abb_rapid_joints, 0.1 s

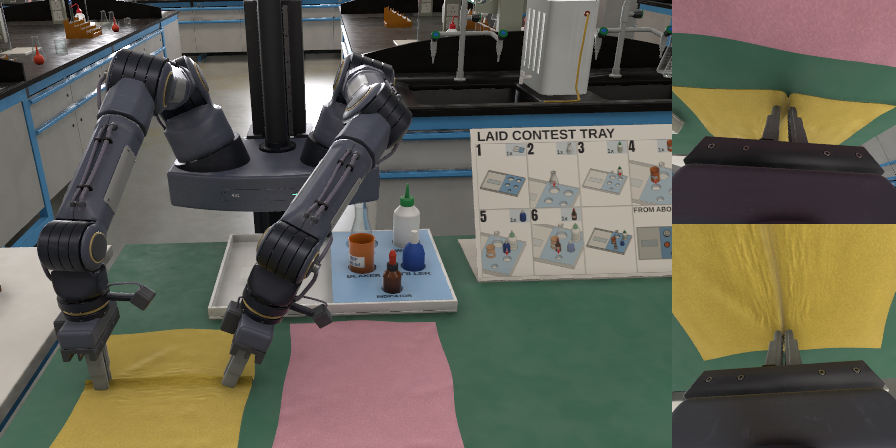R joints -7 79 -36 48 19 58 80, 649 -231 814, 0 1 -100, 100 -1 0, 3. L joints -1 88 28 38 -28 57 -73, 651 -36 816, 0 -42 -91, 100 0 0, 11. Torso joints 577. Base. Camera 1425 113 1404, -91 1 -41, 2 100 -2
T_ROB_R: MoveAbsJ [-7.5,78.6,-36.1,47.6,18.6,57.7,79.5], vmax, fine, tool0;
T_ROB_R: g_MoveTo 3.2;
T_ROB_L: MoveAbsJ [-0.6,88.1,28.0,38.1,-27.7,57.0,-72.8], vmax, fine, tool0;
T_ROB_L: g_MoveTo 11.0;
Set_torso [577.5];
Set_base [0.0,0.0,0.0];

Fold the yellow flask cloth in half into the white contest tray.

T_ROB_R: MoveAbsJ [-8.4,76.2,-36.3,48.7,18.1,59.0,79.5], vmax, fine, tool0;
T_ROB_R: g_MoveTo 0.0;
T_ROB_L: MoveAbsJ [-0.7,85.1,27.9,41.0,-27.4,57.3,-71.5], vmax, fine, tool0;
T_ROB_L: g_MoveTo 5.5;
Set_base [-0.1,0.2,0.0];
